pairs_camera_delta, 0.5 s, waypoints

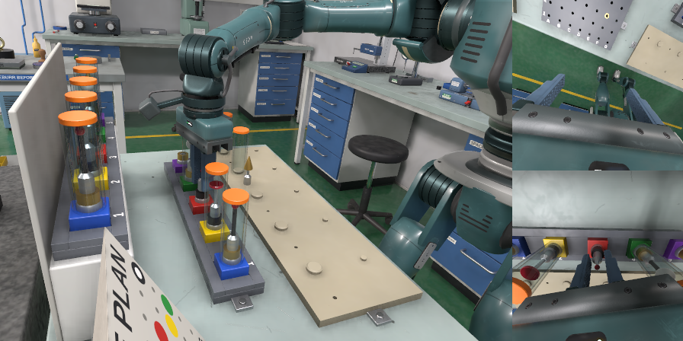R -94 17 626, -7 90 42, -59 -38 71, 25. L 332 -37 272, -8 90 42, -51 -40 76, 110. Base. Camera 1213, 8 -90 -42

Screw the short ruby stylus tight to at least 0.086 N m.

R: position x=+0 y=+0 z=+0 rotation rx=-0.6 ry=+6.8 rz=+3.3 grip=-14
